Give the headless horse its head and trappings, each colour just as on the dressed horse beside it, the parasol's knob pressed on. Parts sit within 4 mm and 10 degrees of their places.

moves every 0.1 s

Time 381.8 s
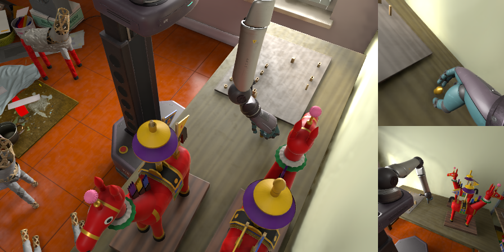C554 R569741419500600500596500471038t515521624i524573626m507573625r490540566l479539560e546604445

R499503500
hold
hold
hold
Rt500506500i500495500m500496500
hold
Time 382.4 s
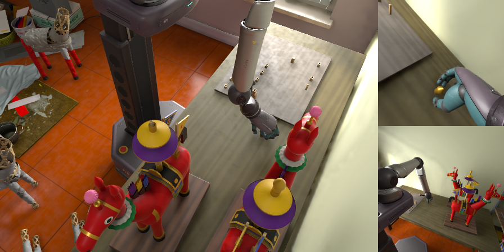C554 R569741419500600500596500471033t515523624i524570626m507571625r490540566l479539560e546605446

Ri500494500m500496500
Rt500504500i500494500m500496500
Rt500504500i500494500m500496500
Ri500494500m500496500
Rt500504500i500494500m500496500
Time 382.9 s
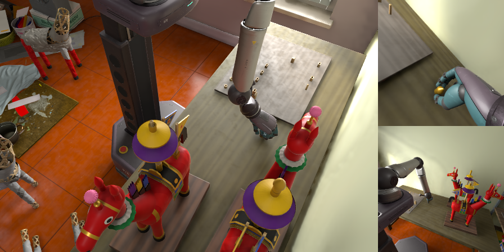C554 R569741419500600500596500471019t515530624i524561626m507565625r490540566l479539560e546605446

Rt500504500i500494500m500496500
Ri500494499m500496500
Rt500504500i500493499m500496500
Rt499500500i500497500m500495500
Ri500501500m500495500
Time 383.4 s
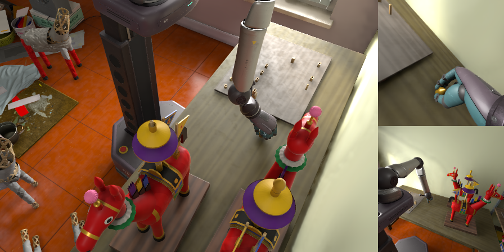C554 R569741419500600500596500471011t515531625i524555626m507560626r490540566l479539560e546605446

Rt500505498i499499499m500499499r500500499l500500499
Rr500500497l500500498
Rt501507498i499498499l500500497
Rt501505500i500498500m499498500r500500497
Rr500501498
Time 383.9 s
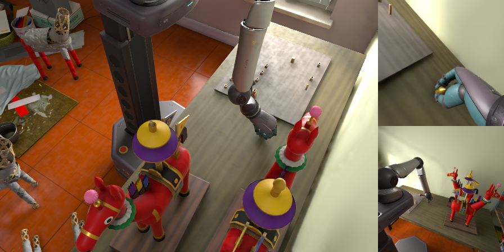C554 R569741419500600500596500471010t515533624i524555625m506561625r490540563l478539557e546605446

hold
hold
hold
R499495500
R499491500
R499490500
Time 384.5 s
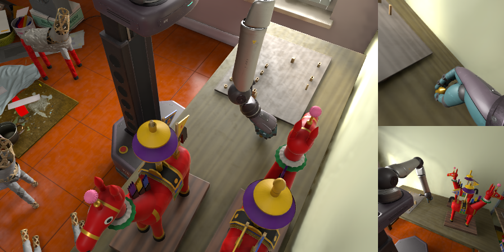C554 R569741419500600500596500471010t516534625i524555626m506561626r490541562l478539557e546604446

hold
Rt499503499i499497499m500497499r500500499l500501499
hold
hold
R497486498
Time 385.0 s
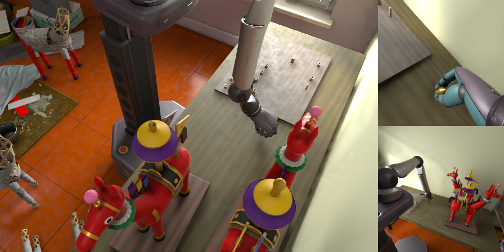C554 R569739419500600500596500471010t515533625i524554625m506560626r490541561l478540556e546602446

R494470496500501500500
R488452490499503500500
R482442486499505500500e488444500
R476437481499507500500e483441498
R472435478499508499500e478440497
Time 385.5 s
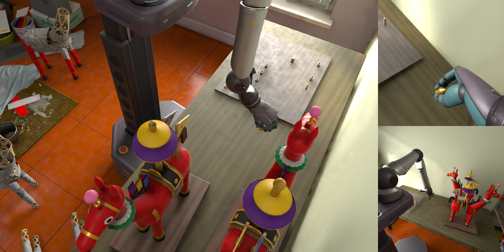C554 R565724416500600499595499468010t515533625i524554625m506560626r490541561l478540556e543586445

R469435476499509499500e473440496
R467436474499509500500e468441495
R466437473500509500500e464442496
R465438472499509500500t501504499l501500500e460444496
R464440471499509500500e456446498
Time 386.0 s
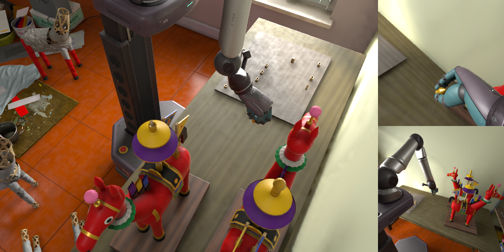C554 R553699406501600497590498457010t515533625i524554625m506560626r490541561l478540556e531563444

R462440470499509500500e453448500
R462441470499509500500
R461441470499509500500
R461442469499509500500
R461443469499509500500
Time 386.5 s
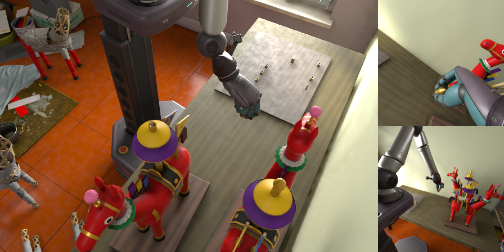C554 R539676394501600496584497446009t515533625i524554625m506560626r490541561l479540556e511543445

R461443469499509500500
R460443468499509500500
R459443468498509500500e459475521
R459444467498509500500
R459445467499509501500
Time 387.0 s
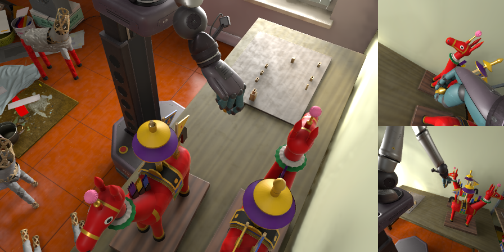C554 R522651380501600493576495435009t515533625i524554625m506560626r490541561l479540556e492531452

R459446467499509501500
R457446467499509501500
R457447467499509500500
R456448467499509500500
R455449466499509500500
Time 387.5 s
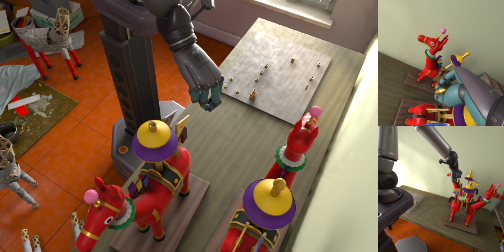C554 R506630366500600492568494427009t515533625i524554625m506560626r490541561l479540556e485527459

R454450465499509501500
R453453463499509501500
R452459462499508501500
R452469462499507501500
R460488469499506500500
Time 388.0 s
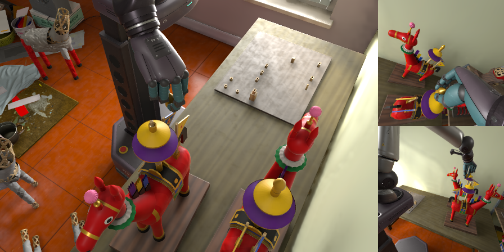C554 R488612352498600491559494419009t515533625i524554625m506560626r490541561l479540556e485528456

R471506478
R484513488
hold
R497504499
hold
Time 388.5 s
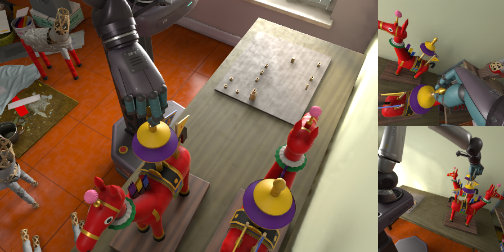C554 R480614345498600491556494417009t515533625i524554625m506560626r490541561l479540556e486530449

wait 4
R500499502
hold
hold
hold
R500500501
R500502502499500500500
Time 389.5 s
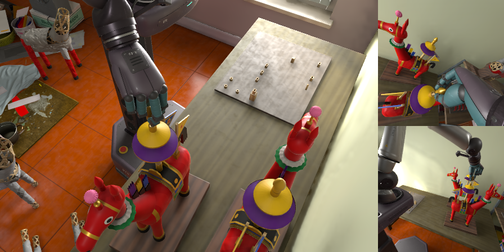C554 R481614346497600490556493417009t515533625i524554625m506560626r490541561l479540556e486530449

R500504502498500500500
R500506502
R499507502498500500500
R499507502
R499507501
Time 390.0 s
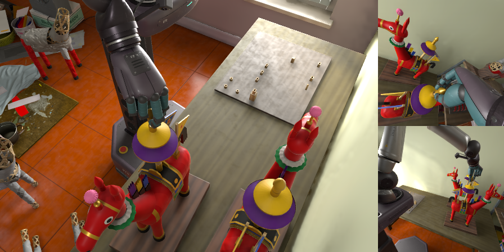C554 R481617346497599488556492418010t515533625i524554625m506560626r490541561l479540556e485530449

R499507501
R499507501
hold
hold
hold
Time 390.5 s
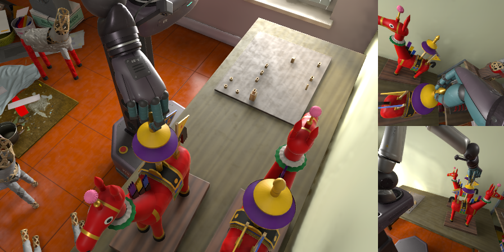C554 R481619346497599488556492418010t515533625i524554625m506560626r490541561l479540556e485530448

hold
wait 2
Rt500503499i500499499m500499499
Rt500501500i500499500m500499500
Rt500498500i500502500m500502500
Rt500496500i500504500m500504500
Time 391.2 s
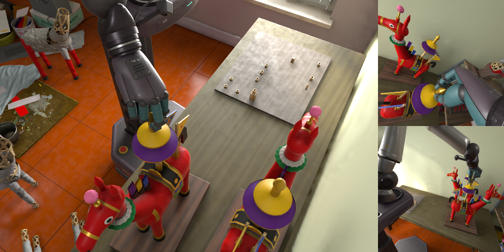C554 R481619346497599488556492418011t515532625i524554625m506561626r490541561l479540556e485530448

Rt500493500i500509500m500507500r500500501
Rt500488500i500516500m500512500r500500502l500500502
Rt500491499i500515500m500509499
Rr500500502
Rt500499500m500501500r500500502l500500502
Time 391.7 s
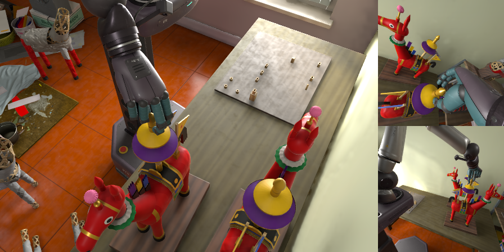C554 R481619346497599488556492418037t515521624i524572625m506573625r490541563l478540557e485530448

Rr500500502
hold
Rr500499501l500499501
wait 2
R499497501l501500500
R499488501
R500479500501500500500
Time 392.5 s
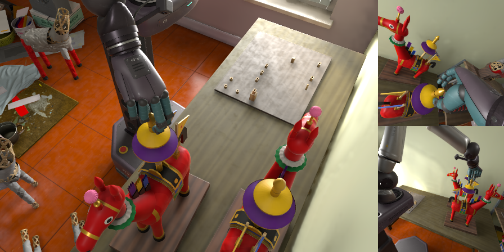C554 R481618346497599488556492418038t515521625i524573625m506573625r490540566l479539560e485530449

R501473498503500501500
R502474496507500502500
R504482492511500504500
R504492489515501506500e514515476
R506499487518501507500
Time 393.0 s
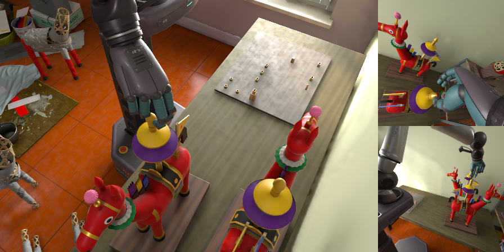C554 R482610344493600500556504417038t515521625i524573625m506573625r490540566l479539559e489532447

R505502487518501507500
R505502489516501506500
R503502492513501504500
R502501496508500503500
R500500498504500501500
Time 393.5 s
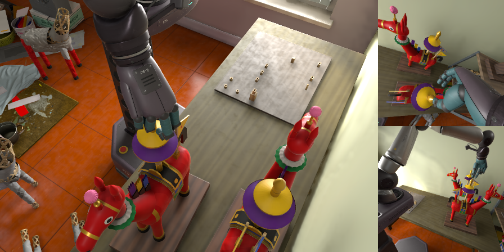C554 R484611340487597519554523419038t515521625i524573625m506573625r490540566l479539559e493540435

hold
R499499501
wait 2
R500502501
R500505500
R500508500
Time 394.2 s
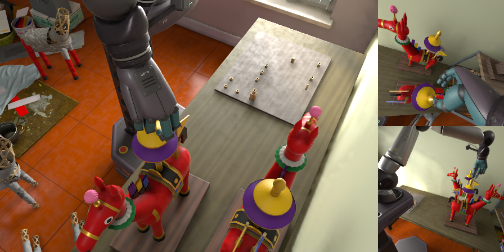C554 R484611340486597520554524420038t515521625i524573625m506573625r490540566l479539559e494541434

R500510501
R499510501
R499510502
R499509501
R499509501
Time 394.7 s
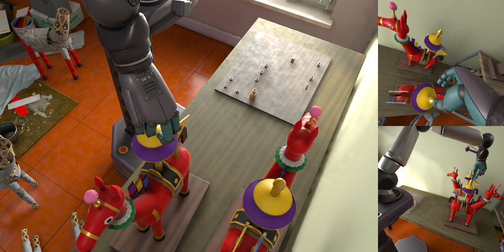C554 R484614340486597520554524420040t514519625i524573625m506573625r490540566l479539559e494541433

hold
Rt501504500
hold
Rt502506499
R499504502t502503499i500503500m500503500
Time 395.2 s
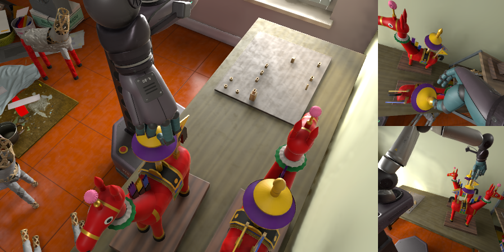C554 R484614340486597520554525420041t514518624i524573625m506573625r490540566l479539559e494542433

R499496502
R498488504498500498500t502501500
R495486508493500495500
R491487513489500492500t500499501
R488492517486500490500t499498501
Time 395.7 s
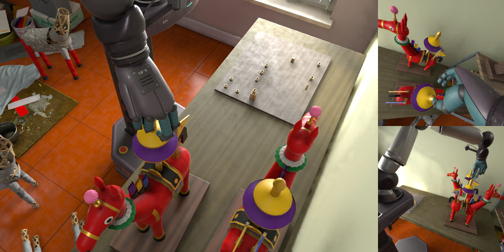C554 R483612341490598515555519419042t516519624i524576625m506576626r490540566l479539559e492538437

R488498518486500490500
R490507515488500492500
R493514510491500495500
R496519506495500497500
R498519503
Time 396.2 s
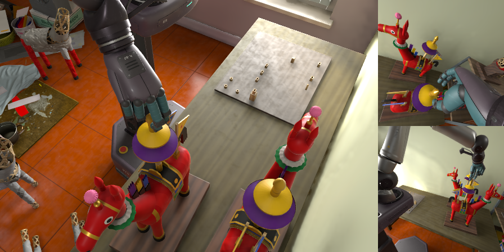C554 R480614345500600501556501417044t515518625i524576625m506576626r490540566l479539559e487532445

R499513502
hold
hold
R499500501
hold
Rt500503500i500498500m500497500
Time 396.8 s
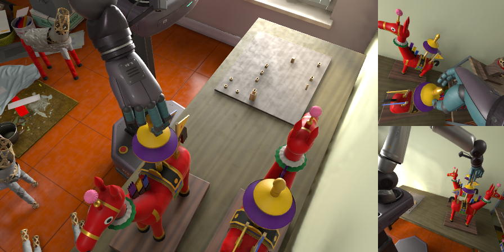C554 R480618346500600500556500417044t515518625i524576625m506576626r490540566l479539559e487533444

Rt500506500i500495500m500495500
Rm500495500
Rt500505500i500495500m500495500
Rt500505500i500495500m500495500
Rt500505500m500495500
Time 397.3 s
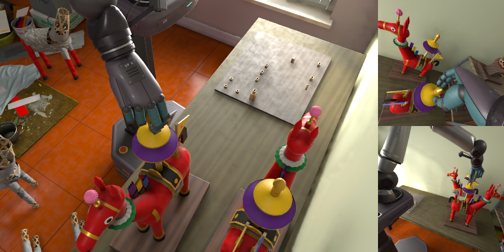C554 R480618346500600500556500417028t515526625i524568625m506568626r490540566l479539559e487533444

Rt500505500i500496500m500495500
Rt500505500i500496500m500495500
Rt500505500i500496500m500495500
Rt499505500i500495500m500494500
Rt499501499i500495500m500499499
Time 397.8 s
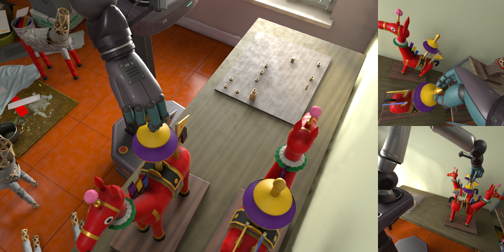C554 R480618346500600500556500417018t515530625i524563625m506562626r490540566l479539559e487533444

Ri500495500
Rt500506499i499500500m500497499
Rt501508498m500496499r500500498l500500498
Ri499500499
Rt501506499i500498499r500500497l500500497
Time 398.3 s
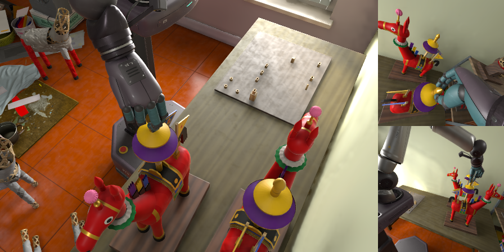C554 R480618346500600500556500417017t515531624i523563625m506562626r490540564l479539558e487533444

Rr500501498
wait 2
R500497501
R500495501
hold
R499496501
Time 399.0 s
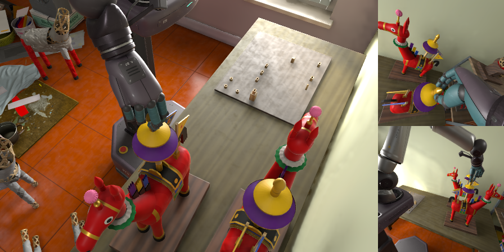C554 R480617346500600500556500417017t516531625i524562625m506562626r490541562l479539556e487533444

hold
hold
hold
R499502501
R499504502
R499505502
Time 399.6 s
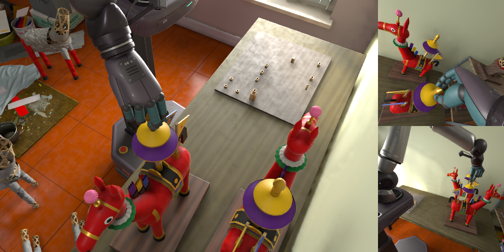C554 R480617345500600500556500417017t516531625i524562625m506562626r490541562l479539556e487533444

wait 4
Rt499504499m500497500r500500499
Rt500501500i500499500m500499500r500500499
Rt500499500i500501500m500501500r500500501
Rt500497500i500504500m500503499r500500501
Rt500495500i500506500m500505500
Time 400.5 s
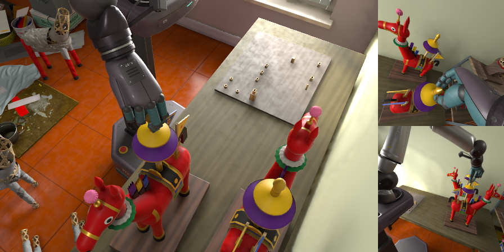C554 R480618346500600500556500417020t515529625i524564625m506563626r490541563l479539556e487533444

Rt500484499i500516500m500516499r500500501l500500502
Rm500515500r500500502
hold
Rt500497500r500500502l500500502
hold
R500497501
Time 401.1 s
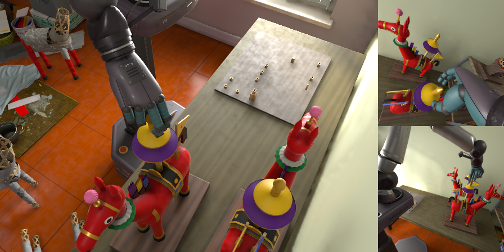C554 R480618346500600500556500417051t515514624i524579625m506580626r490541565l478539559e487533444

R500487501r500500501
R499475501
R498461505e494491516
R497452511e492488524
R495449524e487483536
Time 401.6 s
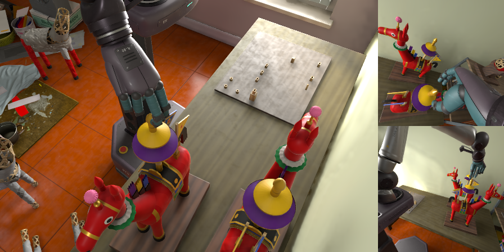C554 R479608347500600500556500417051t515514625i524580625m506580626r490540566l478539560e485531448

R493451538
R490458551
R489468559
R488483563
R488498561
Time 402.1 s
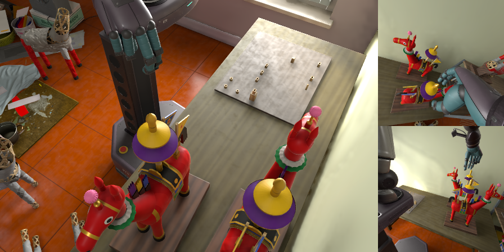C554 R476593365500600499556499417051t515514625i524580625m506580626r490540566l478539560e475523470

R491513548
R494522531
R497520515
hold
hold
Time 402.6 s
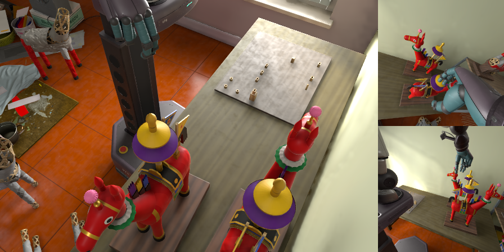C554 R474598378500600500556500417051t515514625i524580625m506580626r490540566l478539560e466522482

hold
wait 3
R500500500
R500500499
hold
hold
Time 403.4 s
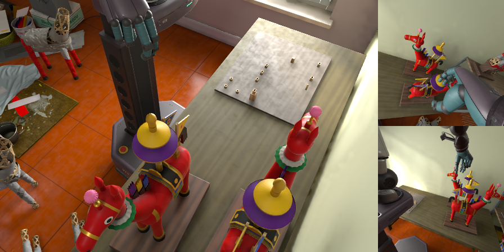C554 R474599378500600500556500417051t515514625i524580625m506580626r490541566l478539560e466522482

hold
hold
hold
hold
hold
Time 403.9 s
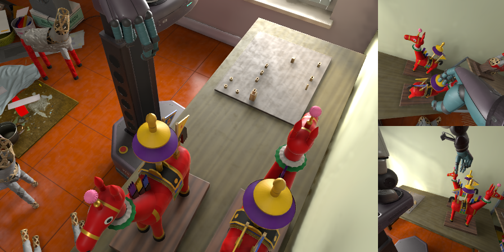C554 R474599377500600500556500417051t515514625i524580625m506580626r490540566l478539560e466522482

hold
hold
hold
hold
hold
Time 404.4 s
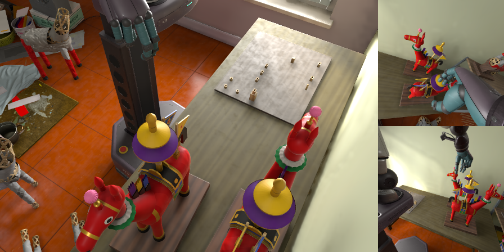C554 R474599377500600500556500417051t515514625i524580625m506580626r490540566l478539560e466522482

done
